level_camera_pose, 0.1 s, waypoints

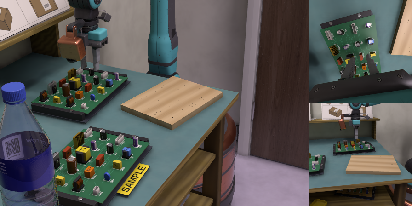R -209 634 1463, -1 100 0, 92 0 -40, 34. Camera 1582, -1 46 89, 100 2 0
R448659616499600500592500460034

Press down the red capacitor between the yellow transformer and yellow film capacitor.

R454649627500600500592500460062
